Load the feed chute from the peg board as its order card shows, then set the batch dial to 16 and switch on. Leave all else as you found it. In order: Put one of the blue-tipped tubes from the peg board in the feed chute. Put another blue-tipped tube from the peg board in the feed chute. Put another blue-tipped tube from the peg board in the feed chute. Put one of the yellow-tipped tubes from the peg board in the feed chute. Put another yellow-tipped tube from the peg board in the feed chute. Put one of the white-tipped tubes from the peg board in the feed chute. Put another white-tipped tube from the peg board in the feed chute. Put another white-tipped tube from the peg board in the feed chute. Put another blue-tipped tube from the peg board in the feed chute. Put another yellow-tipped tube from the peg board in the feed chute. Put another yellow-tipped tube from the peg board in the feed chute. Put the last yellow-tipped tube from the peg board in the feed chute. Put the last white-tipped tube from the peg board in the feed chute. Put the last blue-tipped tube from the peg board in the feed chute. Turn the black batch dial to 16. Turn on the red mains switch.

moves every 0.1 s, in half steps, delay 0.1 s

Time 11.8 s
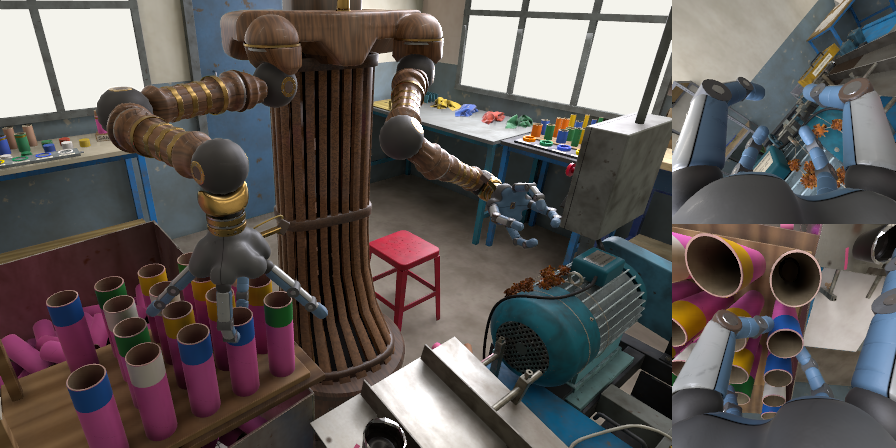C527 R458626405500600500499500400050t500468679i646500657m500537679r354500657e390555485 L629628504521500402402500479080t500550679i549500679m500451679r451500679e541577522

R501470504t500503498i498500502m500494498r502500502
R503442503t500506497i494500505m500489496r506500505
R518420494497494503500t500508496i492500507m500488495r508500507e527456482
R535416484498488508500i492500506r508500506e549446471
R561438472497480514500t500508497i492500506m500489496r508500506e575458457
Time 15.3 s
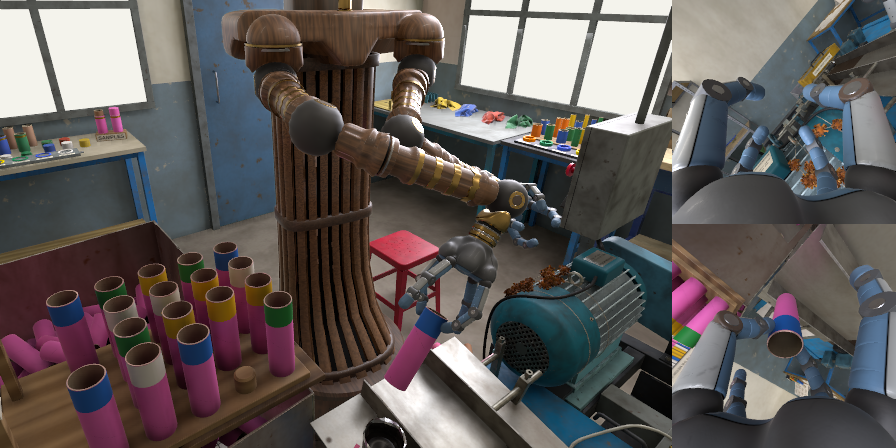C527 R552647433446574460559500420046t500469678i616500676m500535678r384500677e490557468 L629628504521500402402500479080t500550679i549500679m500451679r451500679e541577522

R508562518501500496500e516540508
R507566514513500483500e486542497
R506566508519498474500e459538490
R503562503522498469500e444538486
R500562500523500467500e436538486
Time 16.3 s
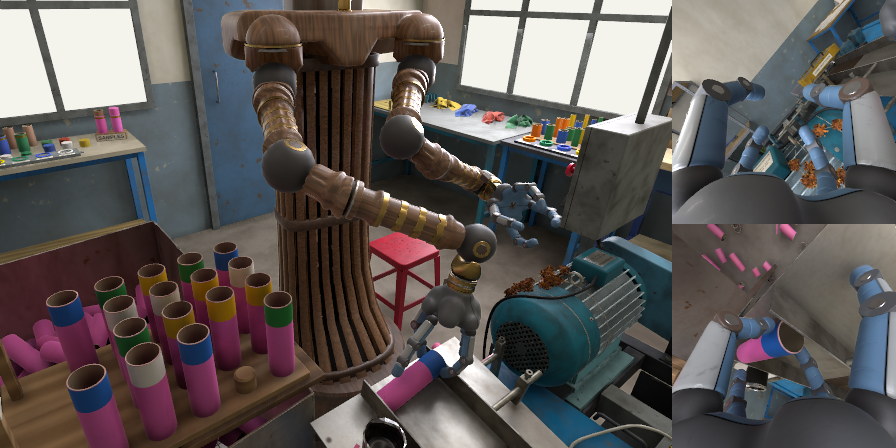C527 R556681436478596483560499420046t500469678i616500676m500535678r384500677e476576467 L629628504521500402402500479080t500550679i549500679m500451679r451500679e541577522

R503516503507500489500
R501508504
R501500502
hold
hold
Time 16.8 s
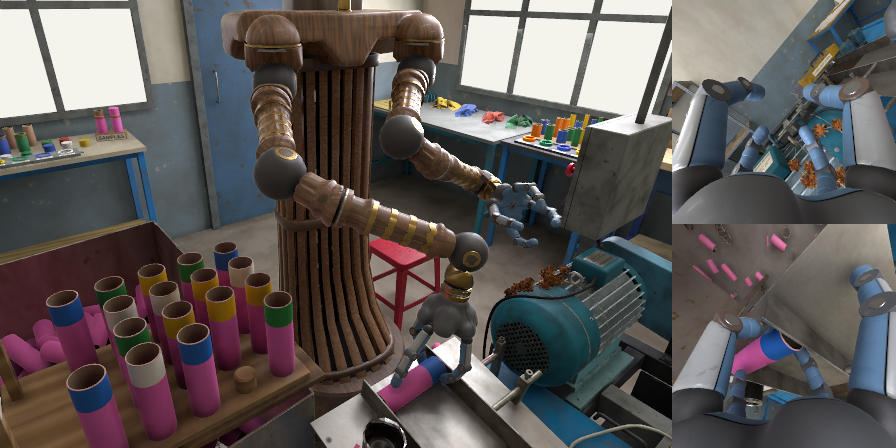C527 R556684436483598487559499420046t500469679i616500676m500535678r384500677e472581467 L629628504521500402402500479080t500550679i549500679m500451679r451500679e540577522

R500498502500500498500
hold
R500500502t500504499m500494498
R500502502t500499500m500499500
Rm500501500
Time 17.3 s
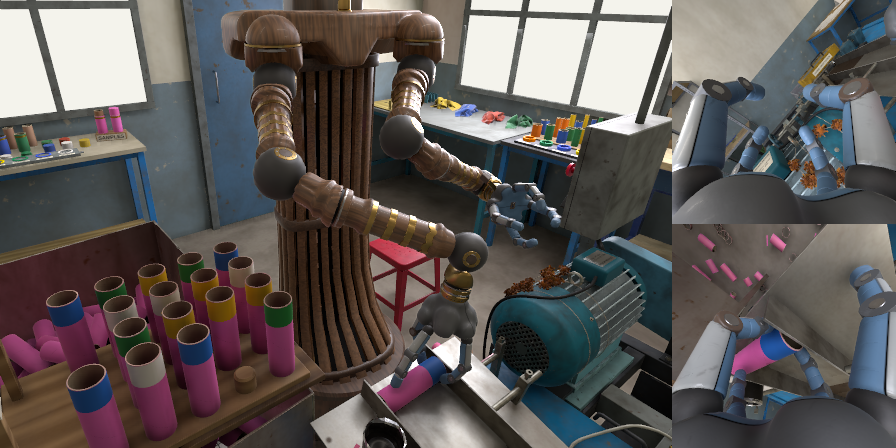C527 R556684436483598487559499420047t500469679i616500676m500535679r383500677e471581467 L629628504521500402402500479080t500550679i549500679m500451679r451500679e540577522

R500502502t500499500m500502500
R500490502t500498499m500502499
R499464504t500497500i502500499m500503500r498500499e497482495
R497434503t500490500i513500493m500508500r486500493e490464491
R490410506500502498500t500490500i517500491r483500490e480456489
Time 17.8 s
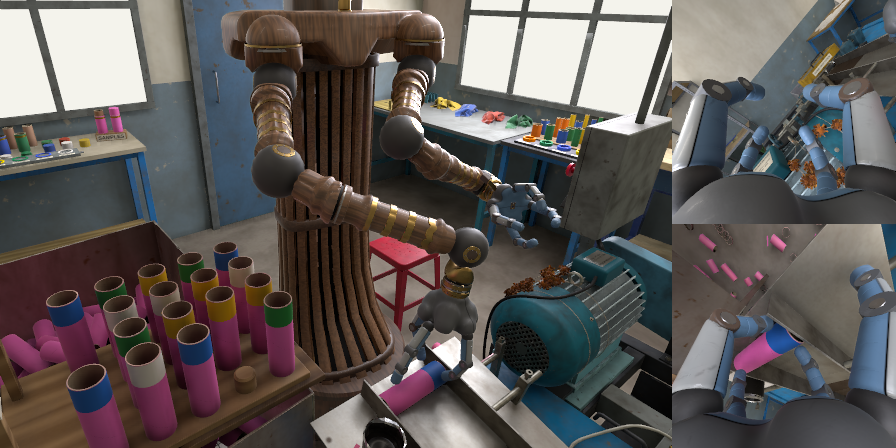C527 R556679436484598487559499420054t500465679i617500676m500538679r383500677e471579467 L629628504521500402402500479080t500550679i549500679m500451679r451500679e541577522

R471406509500508498500i521500487m500505500r483500490e462454488
R443416514502512499500i514500491r487500491e437458490
R425424520503516497500i511500492r488500490e417464493
R416430520503518497500i507500495r493500494e412470498
R414432521503520497500i506500495r495500496e408468503
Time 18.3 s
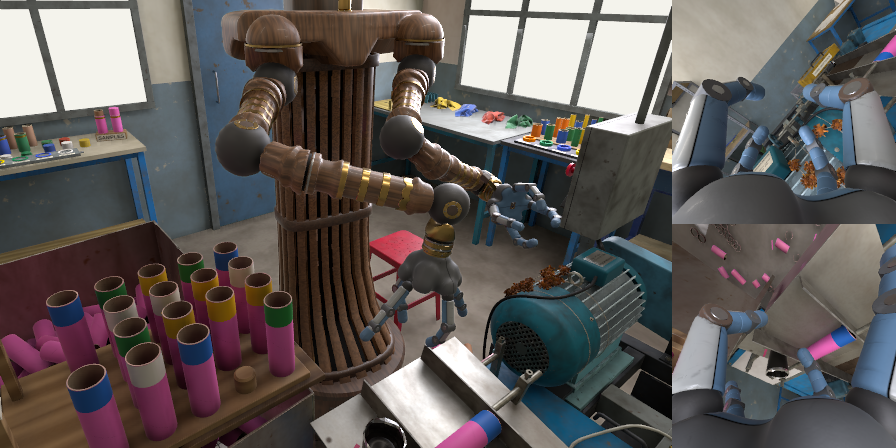C527 R543657440486598488551497414069t500456679i641500662m500544679r360500663e455566464 L629628504520500402402500480080t500550679i549500679m500451679r451500679e541577522

R416432522503520495500r497500497
R416432522503520497500r495500496
R416434522503520497500r496500496
R416434522503520497500i501500499e414468521
R414432521503520497500e414466528
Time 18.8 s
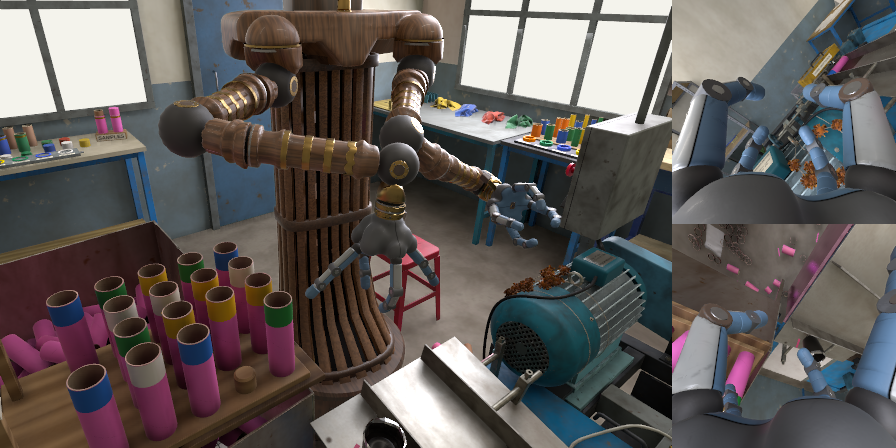C527 R520639445489599492534496406069t500456679i645500658m500544679r355500659e428558467 L629628504520500402402500480080t500550679i549500679m500451679r451500679e541577522

R416432522505520497500e418470531
R414436523505520497500e416476536
R412440523503518497500e412474544
R407446524503518497500e413478550
R405450523503520497500e409482557
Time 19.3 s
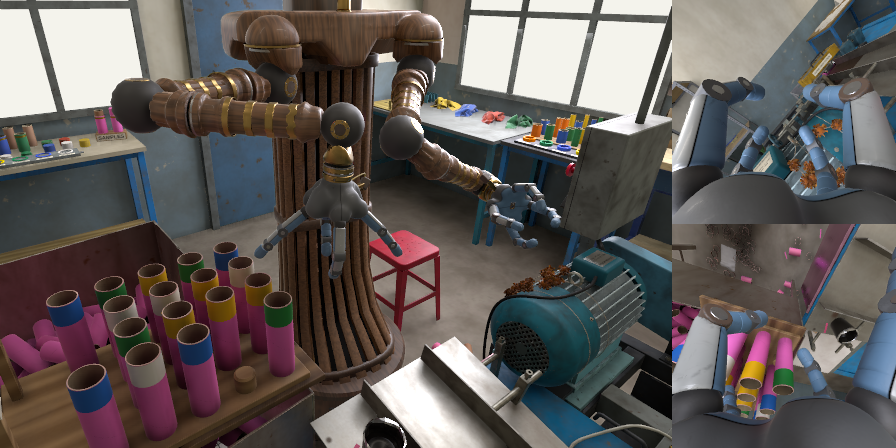C527 R496621451493600495517497402069t500456679i646500657m500544679r354500657e402549478 L629628504520500402402500480080t500550679i549500679m500451679r451500679e541577522

R403460525503520495500e411490564
R398470526503520497500e412496570
R396480527503520497500e414502577
R396488527503518497500e419504582
R394496527503516497500e424508588
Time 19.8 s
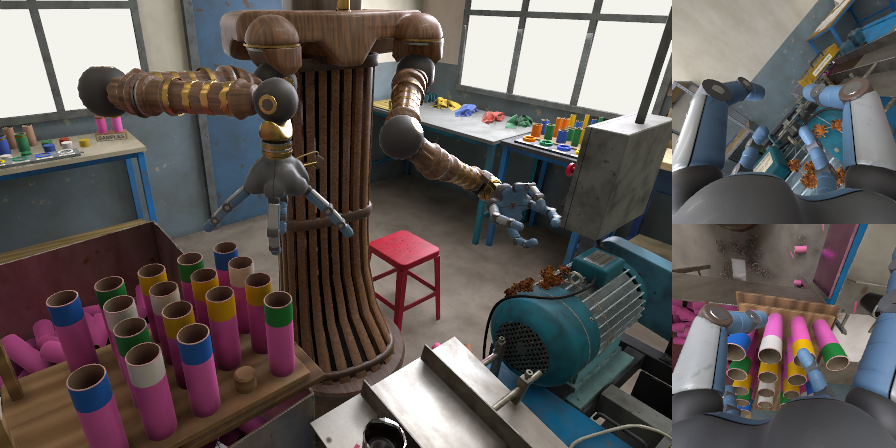C527 R468613458497600498498498400069t500456679i646500657m500544679r354500657e376546498 L629628504520500402402500480080t500550679i549500679m500451679r451500679e541577522

R396504527503516497500
R402512527502516499500
R420520523502510499500
R445524515500506500500
R469520509
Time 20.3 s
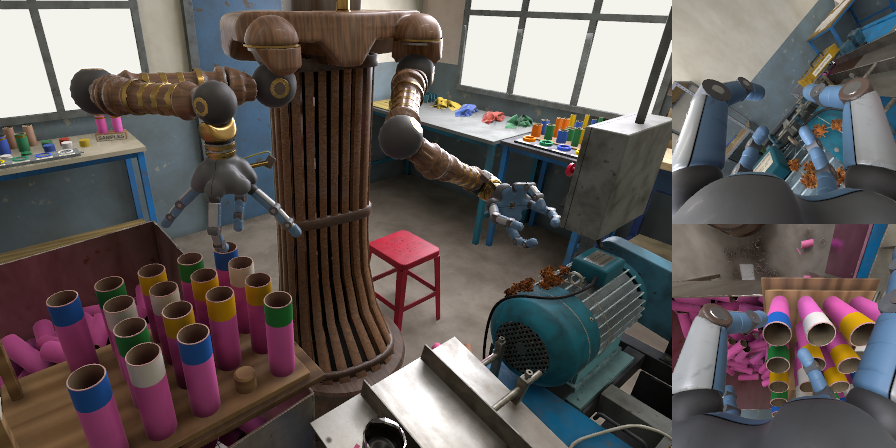C527 R442616464501600500486500401069t500456679i646500657m500544679r354500657e358551523 L629628504521500402402500479080t500550679i549500679m500451679r451500679e541577522

R488508505
hold
hold
hold
hold
hold
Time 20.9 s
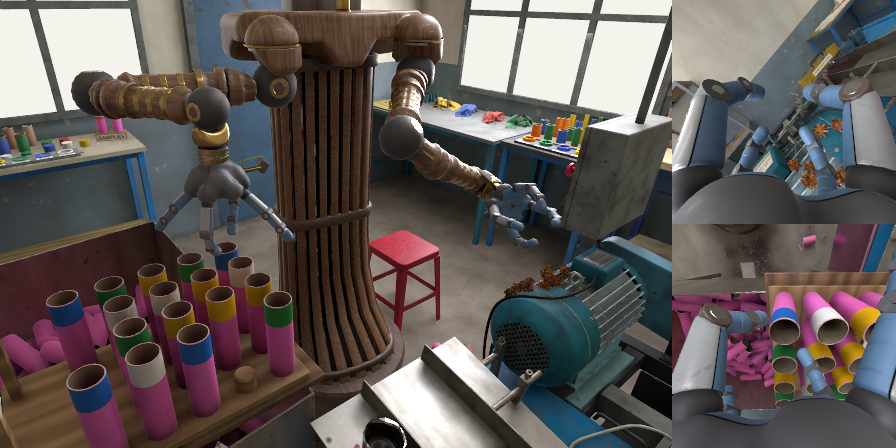C527 R439619464500600500485500401069t500456679i646500657m500544679r354500657e356553527 L629628504521500402402500479080t500550679i549500679m500451679r451500679e541577522

hold
R501498504
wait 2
R500498502
R500502502t500502500m500497500
R501516502t500504500m500495500
R501530502e501516496
R501534502t500504500m500495500e501514496
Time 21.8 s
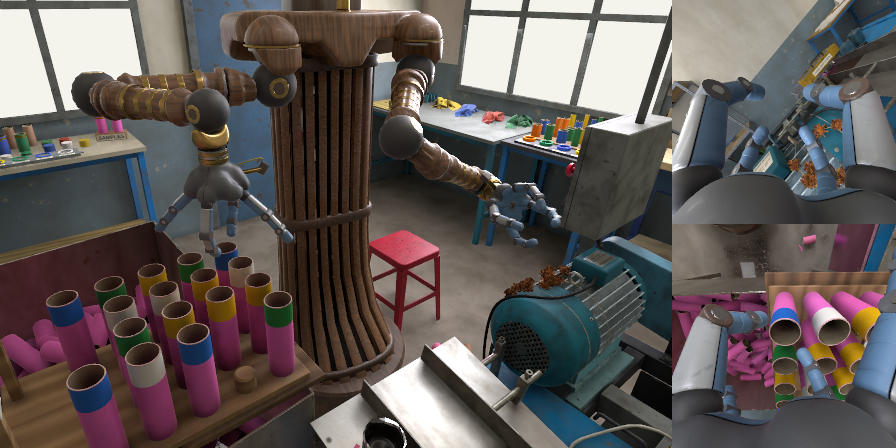C527 R439620464500600500485500401065t500457678i646500657m500542679r354500657e356554527 L629628504521500402402500479080t500550679i549500679m500451679r451500679e541577522

R501532502500498500500t500504500m500495500
R501524502t500504500m500495500
R501512502t500504500m500495500
R501504504t500504500m500495500
R501500504t500504500m500495500
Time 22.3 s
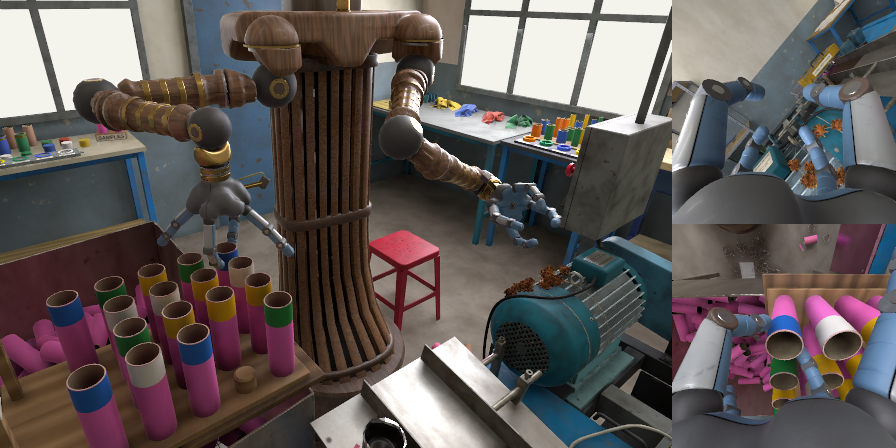C527 R439628464500600500486500401052t500464678i646500657m500535679r354500657e356557526 L629628504521500402402500479080t500550679i549500679m500451679r451500679e541577522

Rt500500499m500498499
R501494502t500503498i498500502m500494497r502500502
R501470502t500506497i495500505m500490495r507500506
R503440505t500508497i492500506m500489495r508500506
R519420513499494506500i492500506r508500506e514444477
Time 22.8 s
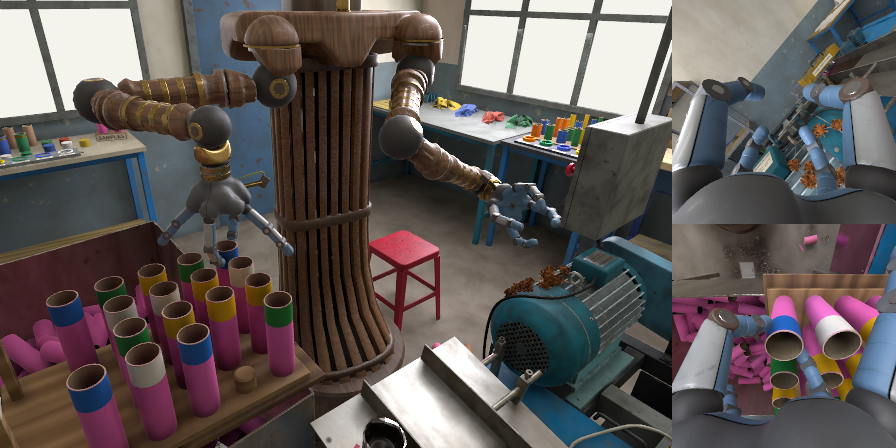C527 R439626464500600500486500401048t500465678i644500659m500532678r356500659e356556526 L629628504521500402402500479080t500550679i549500679m500451679r451500679e541577522

R540416523497488514500i492500506r508500506e525430457
R560440532495480519500i492500505r508500505e544436435
R575474538494476525500i492500505r508500505e561444414
R584496536493474527500i492500505r508500505e580450399
R588506529494474525500i492500505r508500505e598452393
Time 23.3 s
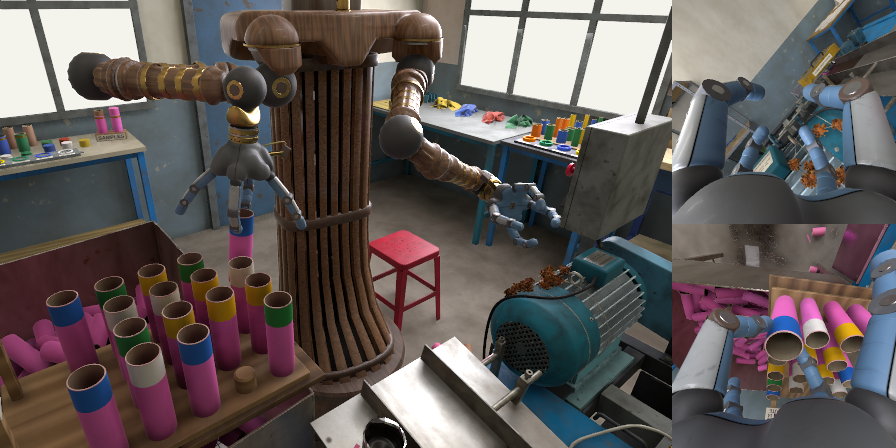C527 R451610470486599495500495400047t500466678i631500668m500532678r369500668e365540513 L629628504521500402402500479080t500550679i549500679m500451679r451500679e541577522

R591512515494476523500i492500504r508500504e618432396
R593518501495478521500i492500504r508500504e633438400
R596522487495480519500i493500504r507500504e632474406
R597528477496482515500e631504416
R595532467497484514500i495500503r504500503
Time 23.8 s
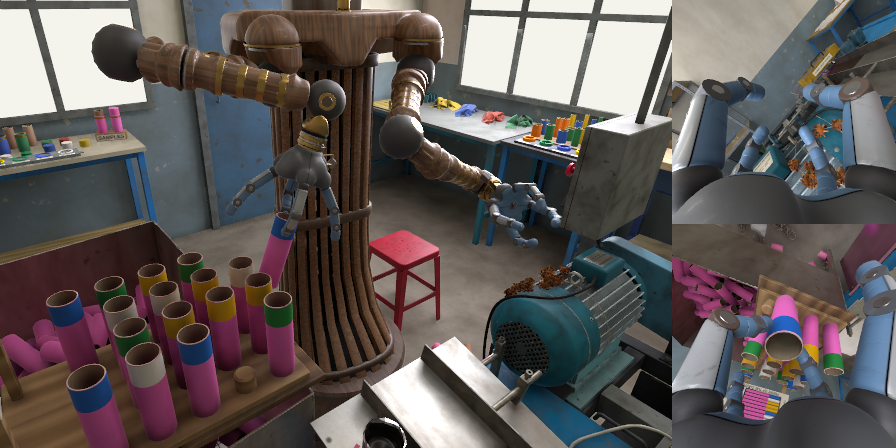C527 R475614471466593484523492403047t500466678i620500674m500532678r380500675e397525485 L629628504521500402402500479080t500550679i549500679m500451679r451500679e541577522

R593534460497486514500
R594534456495486513500
R594534456495486511500
R594536456495486511500e627502473
R592536453495486511500e630488484
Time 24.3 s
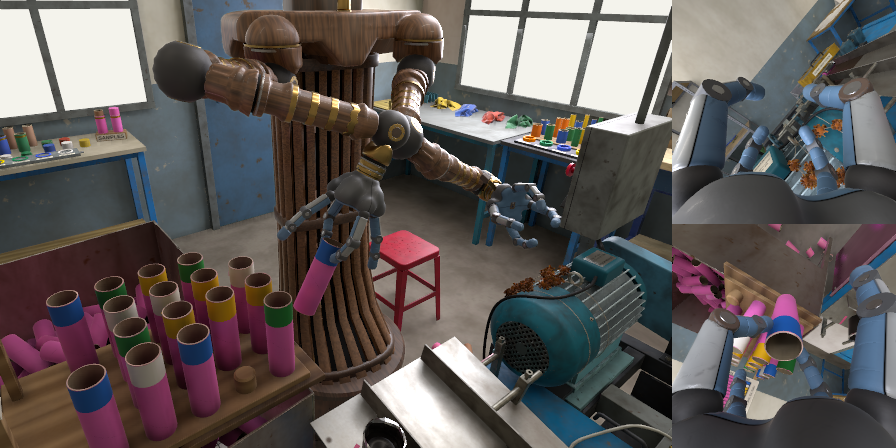C527 R501624459456587476537494407047t500466678i616500677m500532678r384500677e432532469 L629628504521500402402500479080t500550679i549500679m500451679r451500679e541577522

R592534453495486511500e621510488
R592536453496486509500e610532491
R592536453496486509500
R592536453495486511500
R590536453495486511500
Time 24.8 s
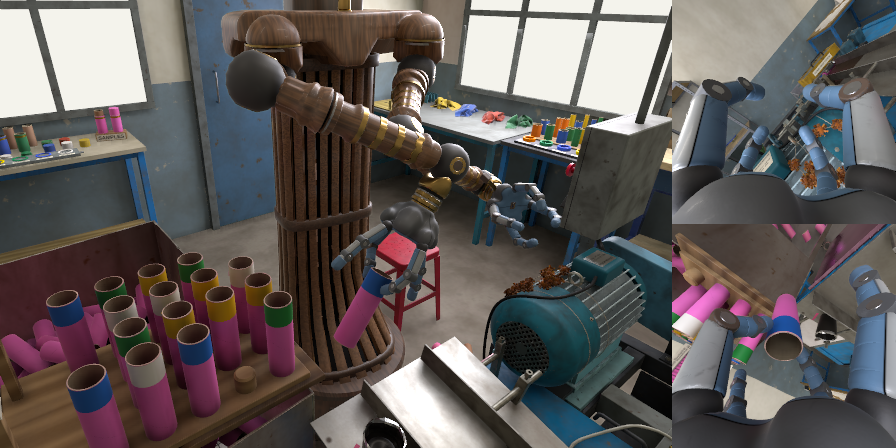C527 R526634445450581468549496413047t500466678i616500677m500532678r384500677e466536465 L629628504521500402402500479080t500550679i549500679m500451679r451500679e540577522

R590536455495486511500e605544517
R578532460496488509500e598538521
R564524467494490507500
R538514479495492503500
R512506493
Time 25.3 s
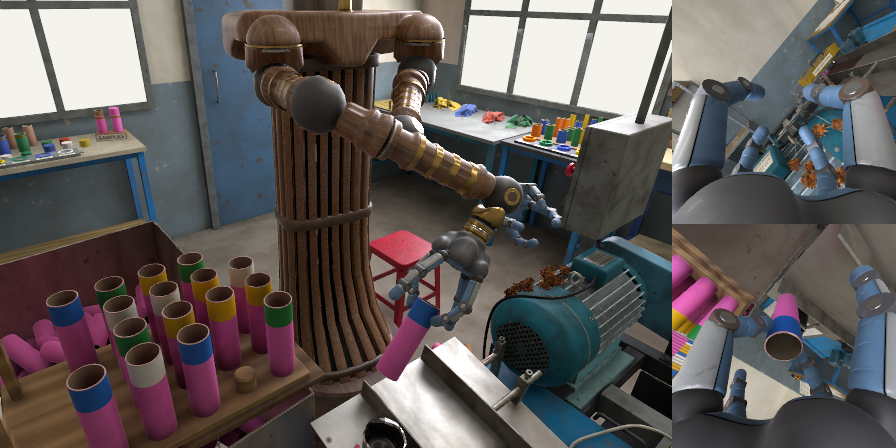C527 R549643432445574461558499418047t500466678i616500677m500532678r384500677e493547470 L629628504521500402402500479080t500550679i549500679m500451679r451500679e540577522

hold
hold
hold
hold
R502518507497500505500
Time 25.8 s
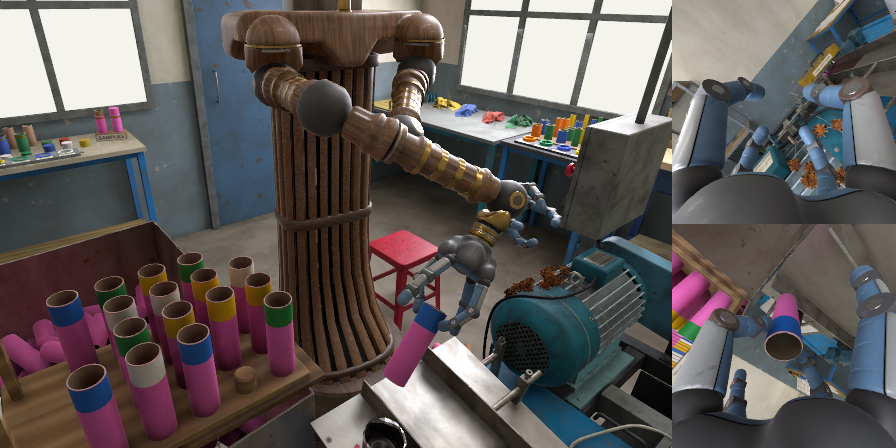C527 R550644431446573459560499420047t500466678i616500677m500532678r384500677e494548470 L629628504521500402402500479080t500550679i549500679m500451679r451500679e540577522

R505540512494500509500
R508558517497500503500
R508564518504498493500e510542502
R506566516513498483500e485534494
R506564508519500474500e464536487
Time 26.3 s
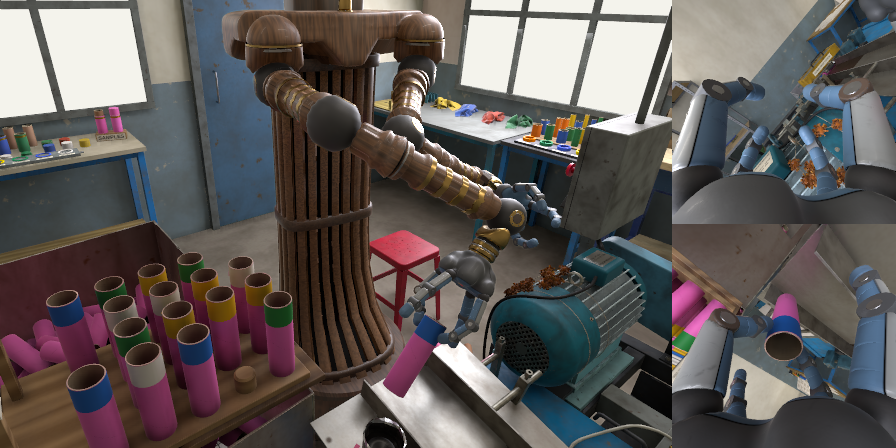C527 R552656434445572458560499420047t500466678i616500677m500532678r384500677e498556471 L629628504521500402402500479080t500550679i549500679m500451679r451500679e540577522

R503564503522500469500e445540482
R500562500523498467500e435536481
R496558499525498467500
R497554497524500469500t500507497m500491497
R500546500520500472500
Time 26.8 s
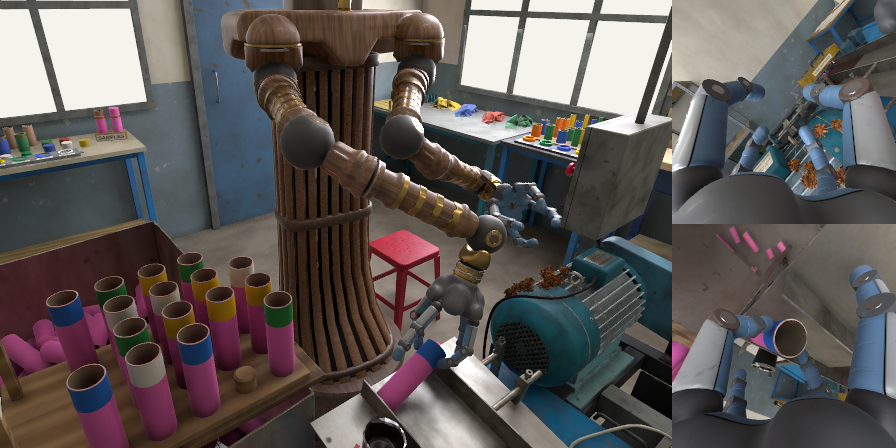C527 R554674435467591474560499420046t500466678i616500677m500532678r384500677e484565467 L629628504521500402402500479080t500550679i549500679m500451679r451500679e541577522

R502538500514500477500
R501528502510500484500
R501518502506498491500
R501508502
R501500504500500498500
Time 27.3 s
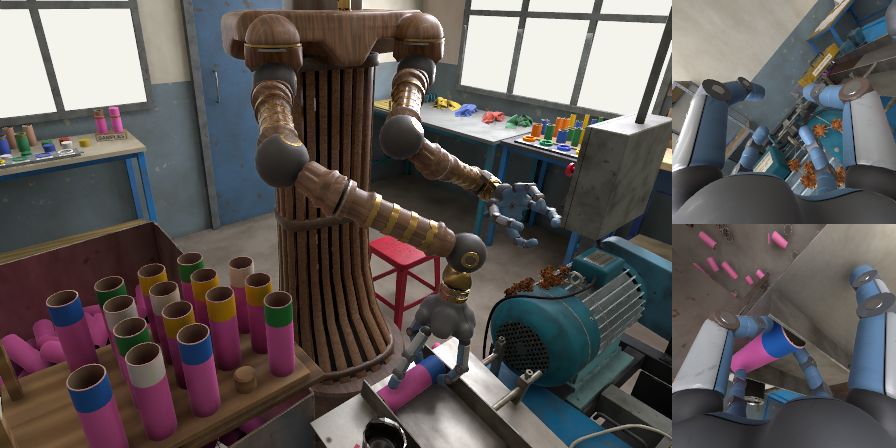C527 R555684435483598486560499420046t500466678i616500677m500532678r384500677e473574466 L629628504521500402402500479080t500550679i549500679m500451679r451500679e541577522

Re502500500
hold
R501500502
Rt500505498m500492497
Rt500502499m500497499r501500500
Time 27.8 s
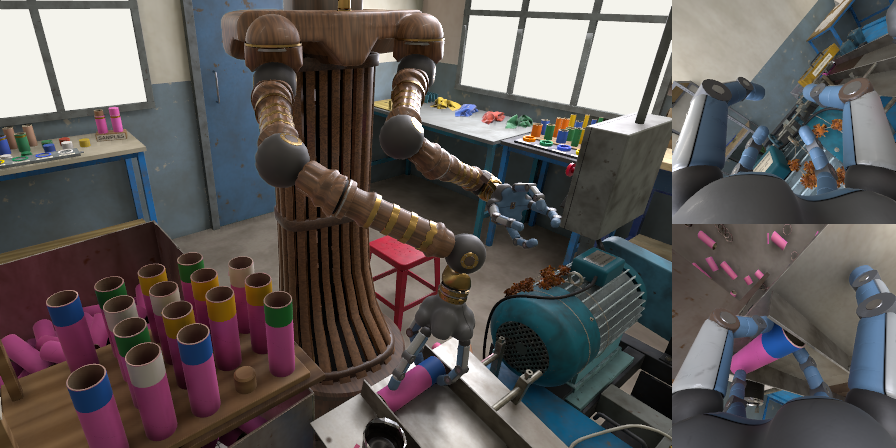C527 R555684435483598486560499420047t500466678i616500677m500533679r383500677e473573466 L629628504521500402402500479080t500550679i549500679m500451679r451500679e541577522

R500502502t500499500m500501500r500501500
R500504502t500499500m500501500r500500501
R500500502t500498500m500502500r500500501
R500478502t500498500m500502500
R498450501t500494500i506500497m500507500r498499499
R492418500500502498500t500492501i517500491m500509500r484500490e486454490
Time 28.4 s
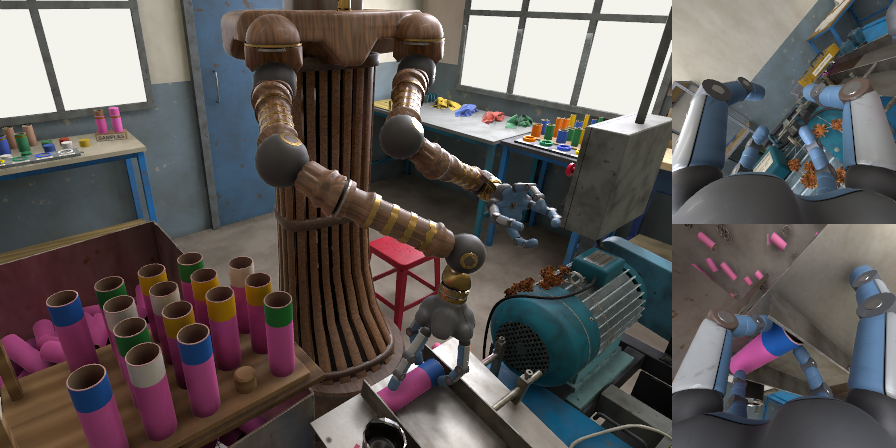C527 R555683435484598486560499420052t500464678i615500677m500535679r382500677e473573466 L629628504521500402402500479080t500550679i549500679m500451679r451500679e541577522

R484400498500504498500i520500488m500508500e476442490
R462400488503510497500i519500488r479500485e455448491
R441410479503516497500i515500489r487500490e436454494
R430416474503518495500t500499500i511500492r489500491e427458496
R426418473503518495500r493500495e428458500
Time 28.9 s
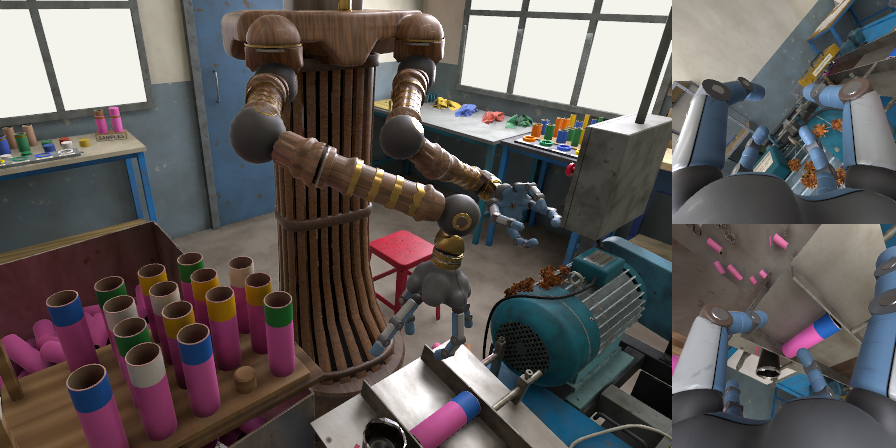C527 R547659432486598488554498416068t500456679i639500663m500544679r361500663e460558463 L629628504520500402402500480080t500550679i549500679m500451679r451500679e541577522

R426418473503520495500i503500497
R428418473503520495500i501500499
R428420475503518497500e435466510
R426420475503518497500e439462513
R424424472503518495500e440464516
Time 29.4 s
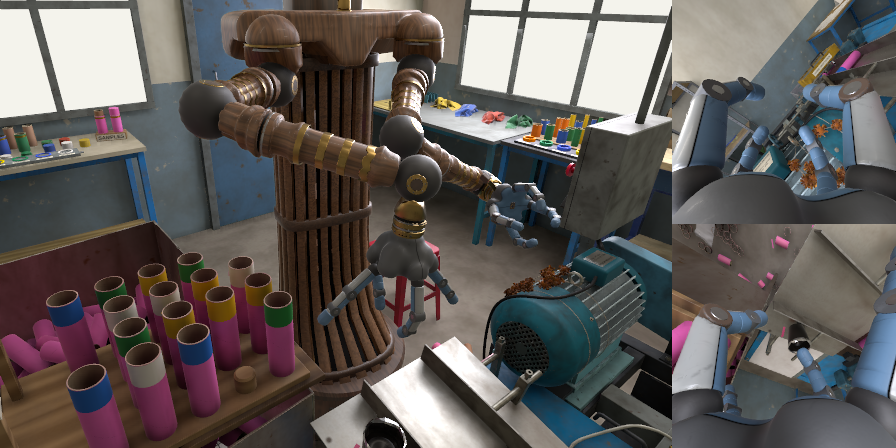C527 R527637425490599493538497408069t500455679i646500658m500544679r354500658e438546465 L629628504521500402402500479080t500550679i549500679m500451679r451500679e541577522

R419430471503518495500e440470518
R413438469503518497500e441474520
R409446468503518497500
R408456466503516497500
R404462465501514496500e445492523
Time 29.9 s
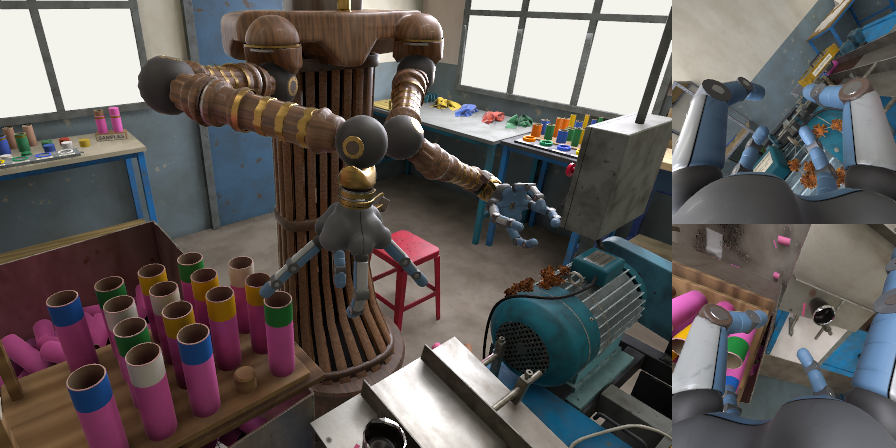C527 R504620416494600497522498402069t500455679i646500658m500544679r354500658e418537472 L629628504520500402402500480080t500550679i549500679m500451679r451500679e541577522

R399474466501514496500e449496522
R398482464501514496500e453504521
R398492464500510498500e458510520
R398498464500510498500e462510519
R400500464500510498500e466510518
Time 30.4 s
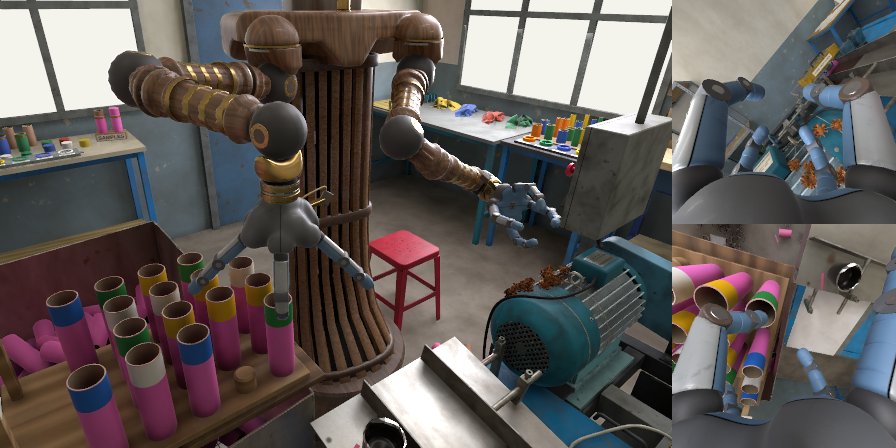C527 R476613406498600499509499400069t500455679i646500658m500544679r354500658e402537479 L629628504521500402402500479080t500550679i549500679m500451679r451500679e541577522

R400502464500510498500e471514515
R401506466500510498500e476516512
R408514470500508500500e484522506
R429520478500504500500e491522502
R456524485
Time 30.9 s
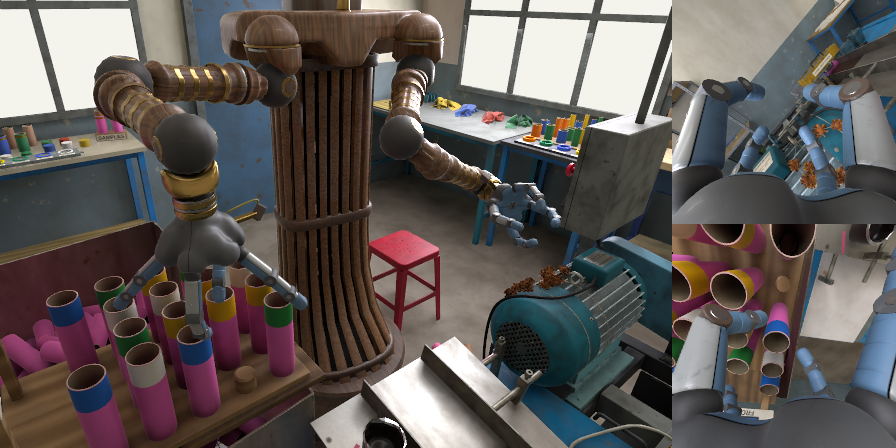C527 R448616395500600501500501400069t500455679i646500658m500544679r354500658e393540484 L629628504521500402402500479080t500550679i549500679m500451679r451500679e541577522

R481514495
hold
hold
hold
R501510502t500502500m500497500
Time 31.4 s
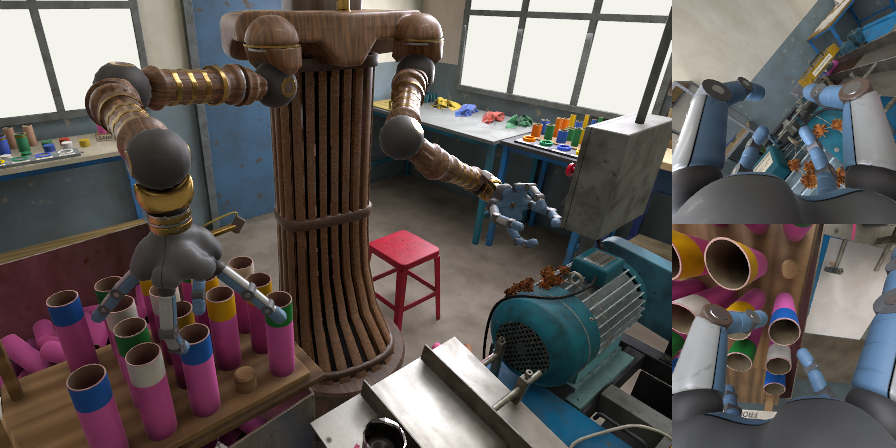C527 R442619393501600501500501400069t500455679i646500658m500544679r354500658e392542485 L629628504521500402402500479080t500550679i549500679m500451679r451500679e541577522

R501524502498502501500t500505500m500495500
R503528505m500495500
R501522504t500505500m500495500
R501514504t500505500m500495500
R501508502t500505500m500495500
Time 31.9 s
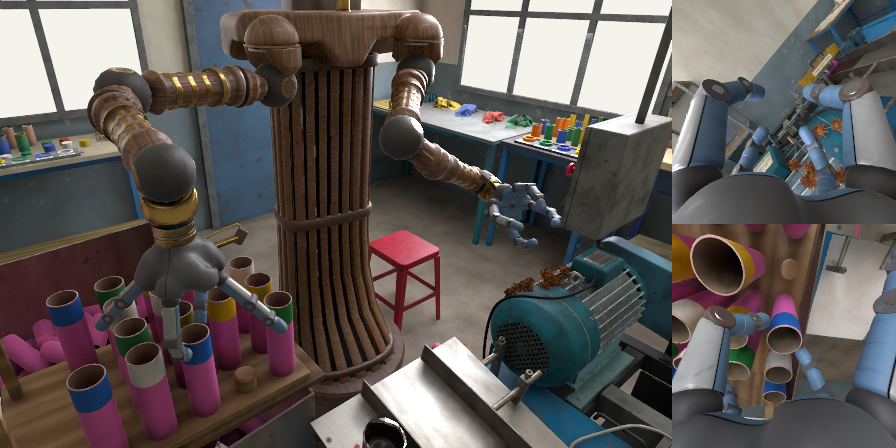C527 R442625393500600500499500400059t500461679i646500658m500539679r354500658e391545485 L629628504521500402402500479080t500550679i549500679m500451679r451500679e541577522

R501502502t500505500m500495500
Rt500505500m500495500
Rt500499500m500498500
R501492504t500502499i499500501m500495498r501500501
R501470504t500505497i494500505m500490495r506500505e510488492
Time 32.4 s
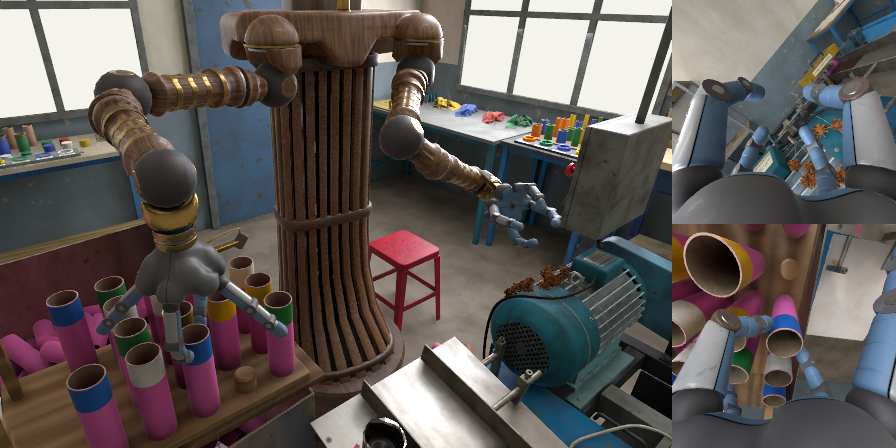C527 R442626393500600500499500400050t500465679i646500658m500535680r354500658e391546485 L629628504521500402402500479080t500550679i549500679m500451679r451500679e541577522

R504442501t500509496i493500506m500488494r508500506e514468493
R518420494500498502500i492500506r508500506
R536414487499494506500i492500506m500490496r508500506
R565440473497490512500i492500506r508500506
R588474463494486517500i492500505r508500505e596482448
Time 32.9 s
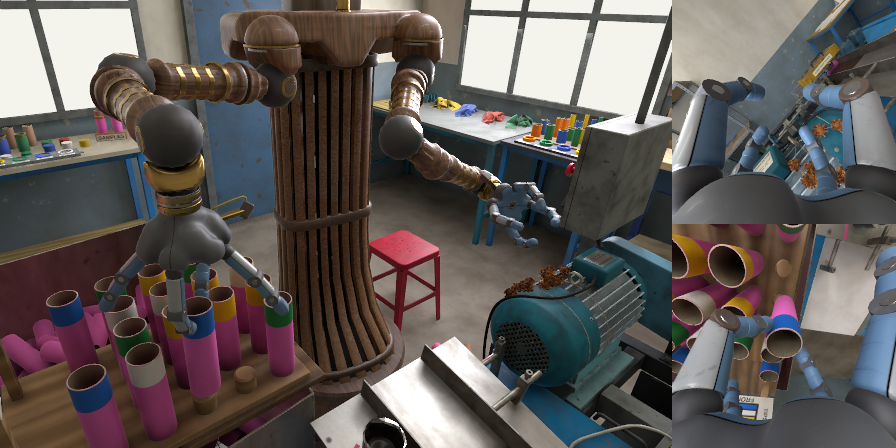C527 R447609390497600499502499400046t500466678i636500666m500532678r365500666e395538483 L629628504521500402402500479080t500550679i549500679m500451679r451500679e541577522

R603502477493484521500i492500505r508500505e597488453
R607516501493484521500i492500505r508500505e586494462
R604524522493484519500i492500505r508500505e571498473
R598526537493484519500t500508497i491500505r509500505e566502476
R593530547494484517500e561506479
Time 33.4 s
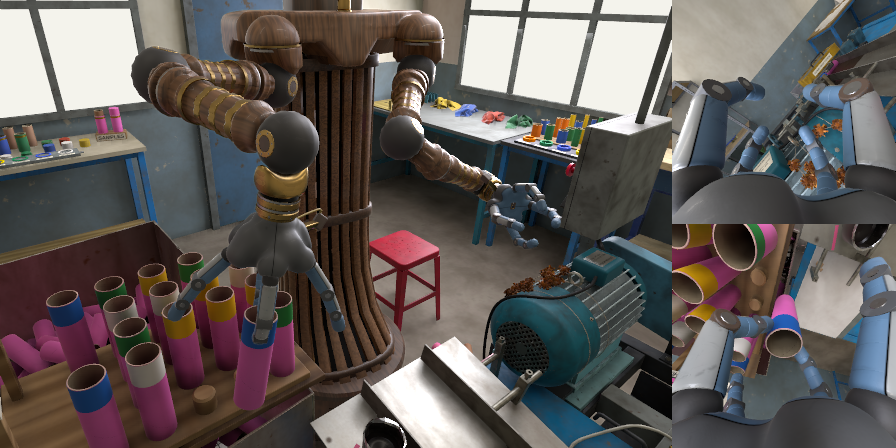C527 R474613388480598492517495402046t500466678i624500673m500532678r377500674e417534473 L629628504521500402402500479080t500550679i549500679m500451679r451500679e541577522

R594532551494486517500e565508480
R592534552494486517500i496500501r504500501e567506482
R591534556494486515500e571510481
R590534558494486515500e575516482
R589536556494486517500e587518483
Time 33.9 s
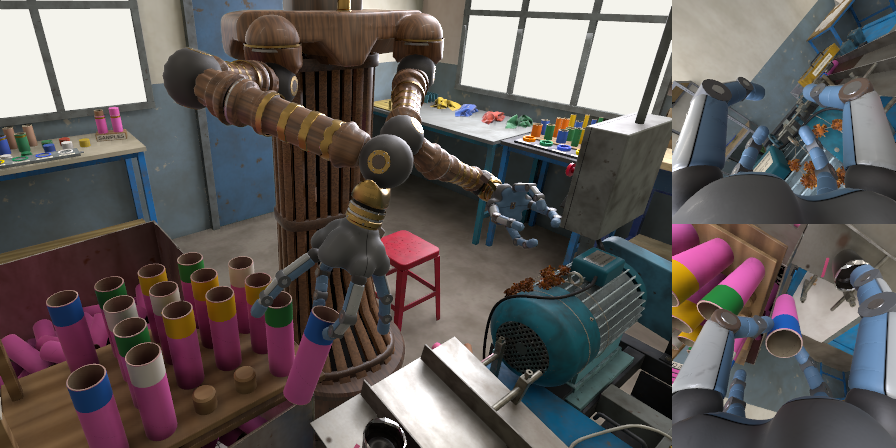C527 R499622401466592482532493405046t500467678i616500677m500533678r384500677e434534468 L629628504521500402402500479080t500550679i549500679m500451679r451500679e541577522

R589534556496486517500e592520486
R589534556496486515500e596522489
R591534556494486515500e599524494
R588534558494486515500e604528498
R588534558494486517500e604532504
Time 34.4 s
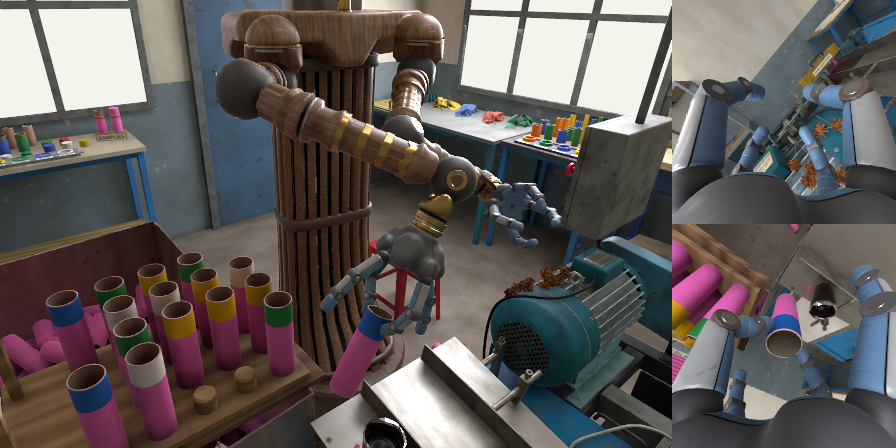C527 R523632415455585472545494411046t500467678i616500676m500533678r385500677e458538465 L629628504521500402402500479080t500550679i549500679m500451679r451500679e541577522

R589534556494486517500e611534510
R587536555494486515500e610536516
R585532555494486515500e608538521
R571526545495488513500e591534523
R553520534498492510500e573530521
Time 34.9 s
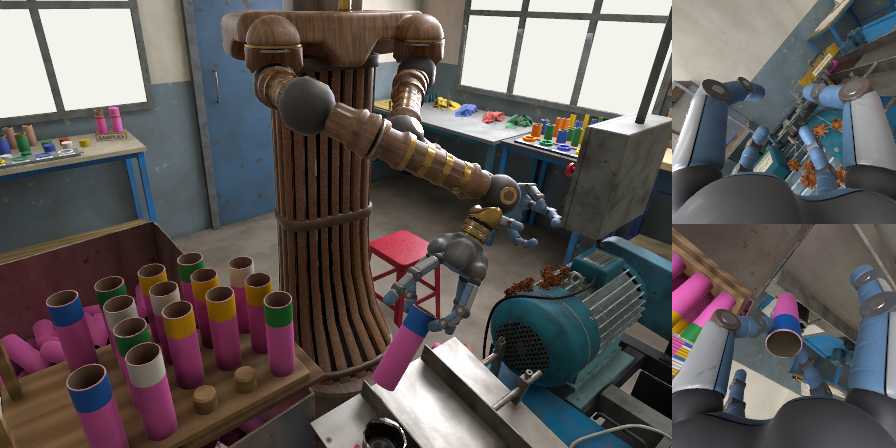C527 R547642429447575461557498418046t500467678i616500676m500533678r385500677e486546468 L629628504521500402402500479080t500550679i549500679m500451679r451500679e540577522

R526510519499496506500
R508502508
hold
hold
hold
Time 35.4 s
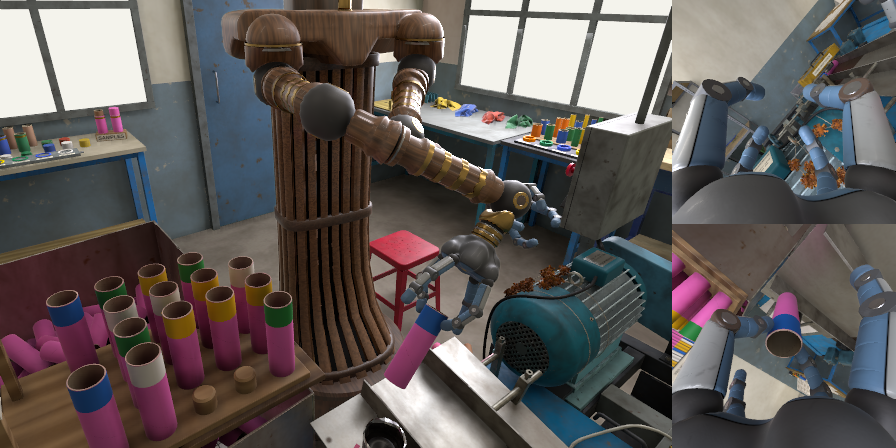C527 R552644432445573459559499419046t500467678i616500676m500533678r385500677e496550470 L629628504521500402402500479080t500550679i549500679m500451679r451500679e541577522

hold
R502516509497500503500
R502538515494500507500
R506556518497498503500
R506564516503498495500e507540504
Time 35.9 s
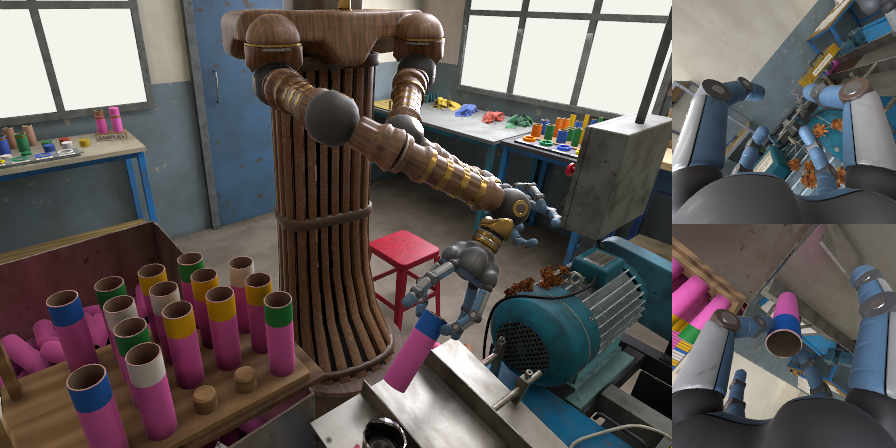C527 R553650434443571457559499420046t500467678i616500676m500533678r385500677e498553471 L629628504521500402402500479080t500550679i549500679m500451679r451500679e541577522

R507566514513500483500e489538495
R508566510519500474500e460536488
R503562503522500469500e447536482
R500562500522498469500e438538482
R497558497522498469500e434540483
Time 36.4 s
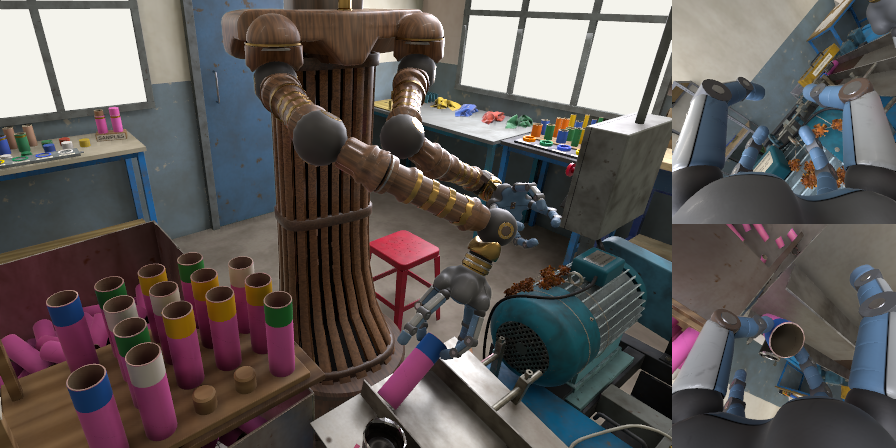C527 R555669436459586469559499420046t500467678i616500676m500533678r385500677e492562469 L629629504521500402402500479080t500550679i549500679m500451679r451500679e541576522

R497552497522500469500e433542487
R498546500520500472500e442538491
R500540500517500475500e452536496
R501528502511500482500e469530498
R501516502506500491500e485522502
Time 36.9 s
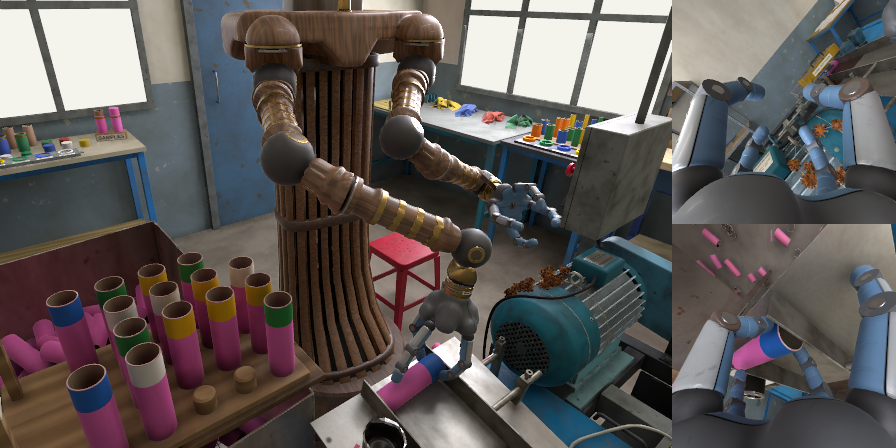C527 R556683436481597485559499419046t500467678i616500676m500533678r385500677e476572466 L629628504521500402402500479080t500550679i549500679m500451679r451500679e541577522

hold
R501500502500500498500
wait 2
R500500502t500506497m500493497
R500502502t500502499m500497499
R500504502t500499500m500501500r500500501
